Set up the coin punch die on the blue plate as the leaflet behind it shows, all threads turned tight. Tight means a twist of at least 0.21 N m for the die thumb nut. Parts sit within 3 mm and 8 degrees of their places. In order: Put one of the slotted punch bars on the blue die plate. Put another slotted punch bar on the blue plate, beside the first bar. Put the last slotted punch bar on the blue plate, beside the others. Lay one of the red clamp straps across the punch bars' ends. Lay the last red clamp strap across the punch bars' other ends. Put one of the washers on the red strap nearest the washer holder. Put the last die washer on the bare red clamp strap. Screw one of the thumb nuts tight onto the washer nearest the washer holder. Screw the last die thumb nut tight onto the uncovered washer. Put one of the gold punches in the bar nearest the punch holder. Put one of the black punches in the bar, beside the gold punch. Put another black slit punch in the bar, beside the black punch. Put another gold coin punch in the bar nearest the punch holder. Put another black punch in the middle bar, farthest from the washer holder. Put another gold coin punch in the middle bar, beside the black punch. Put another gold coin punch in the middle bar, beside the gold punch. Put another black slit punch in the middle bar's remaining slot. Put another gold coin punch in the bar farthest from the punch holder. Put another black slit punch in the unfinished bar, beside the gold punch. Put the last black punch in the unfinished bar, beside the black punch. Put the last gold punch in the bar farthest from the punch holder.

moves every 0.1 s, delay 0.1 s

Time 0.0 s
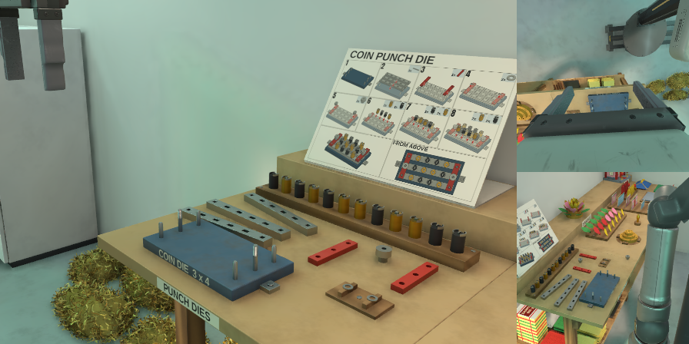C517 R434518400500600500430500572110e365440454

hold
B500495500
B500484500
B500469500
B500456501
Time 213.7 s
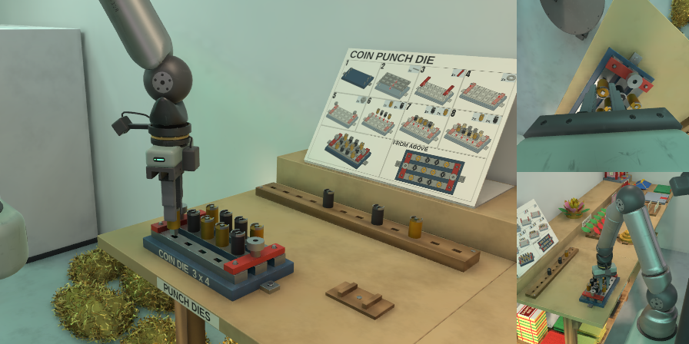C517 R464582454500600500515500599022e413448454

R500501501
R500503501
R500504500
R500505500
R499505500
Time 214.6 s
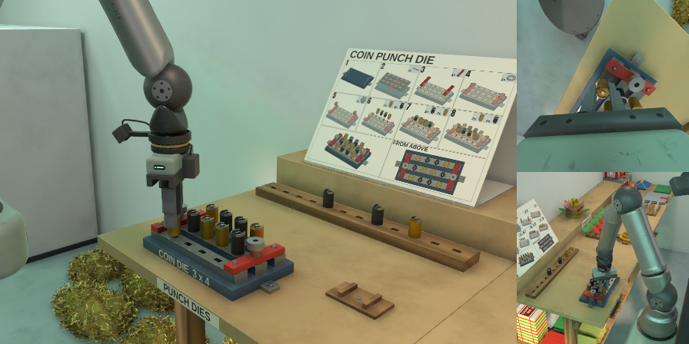C517 R464585454500600500515500599022e416449455

hold
hold
R500501500500501500510
R500501500500501500508
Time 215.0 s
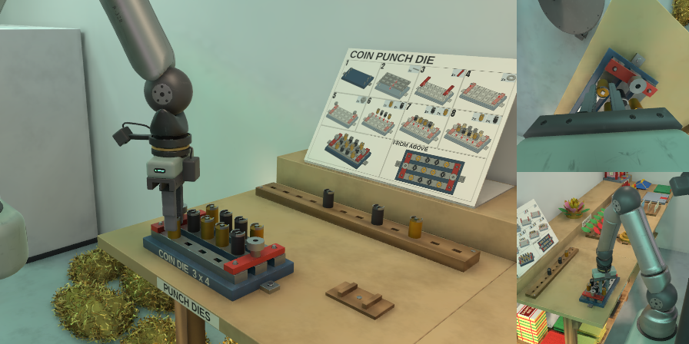C517 R464586454500600500515500599022e417450456

hold
hold
hold
hold
R500488500
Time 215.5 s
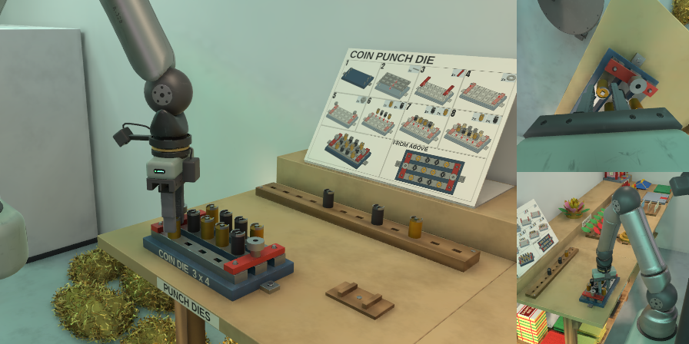C517 R464587454500600500516500599030e418450456

R500477500
R500471500
R504471502
R516479511
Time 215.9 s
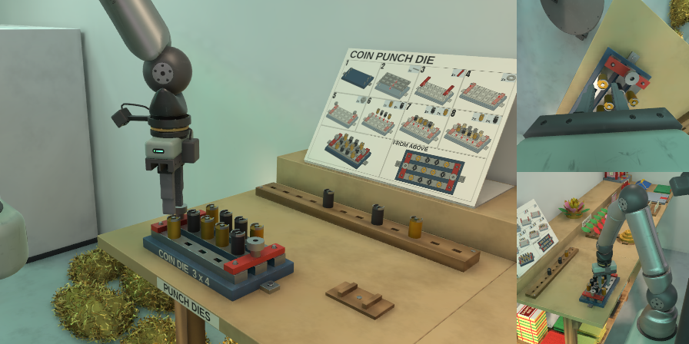C517 R464577454500600500516500599030e410446453

R529490519
R538498525
R541500527
R542502528
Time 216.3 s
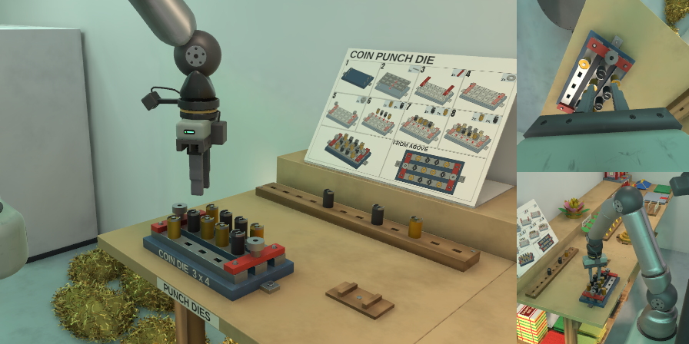C517 R477572463500600500516500599030e412448457

R543504528501499500500
R543505528
R543506528e526525522
R542506528
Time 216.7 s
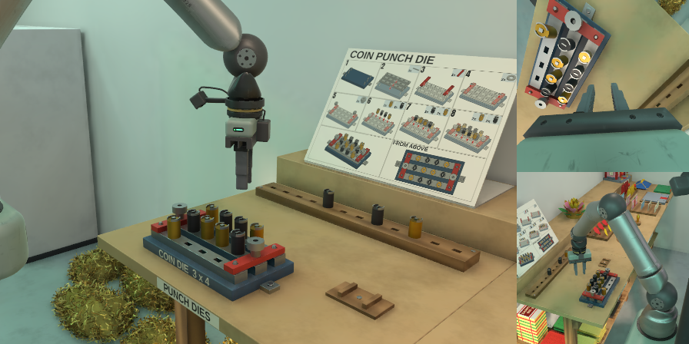C517 R495574476499600500515500599030e425457465

R542506528
R542506528
R542507528
R542508527
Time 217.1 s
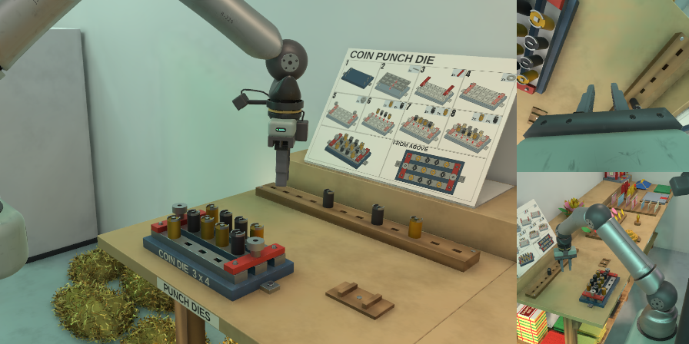C517 R514577489499600500515500599030e436470474

R542509526
R539509526
R535509523
R526508517500499499500
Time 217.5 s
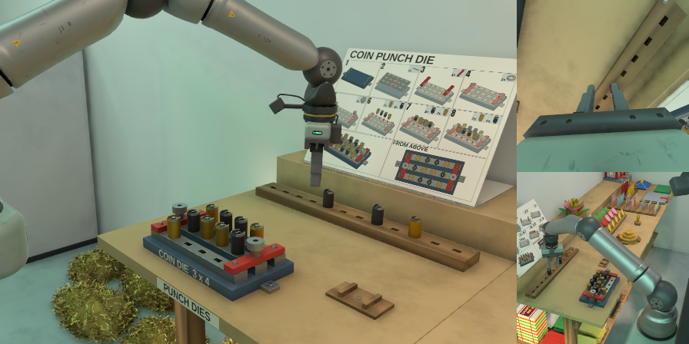C517 R529580499499600500515500599030e448488478

R516506510
R508503505
hold
hold
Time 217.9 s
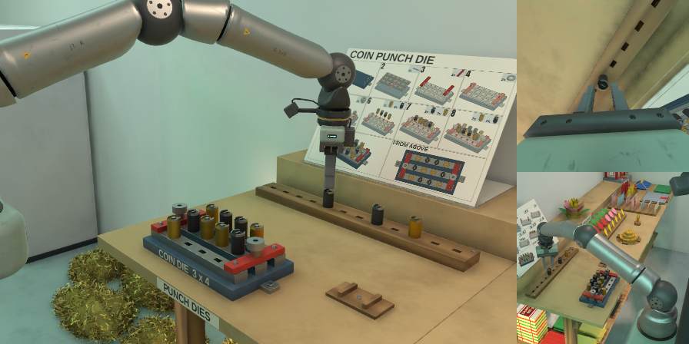C517 R537583505500600500514500599030e454499479

hold
R500506500
R500512500
R501515500
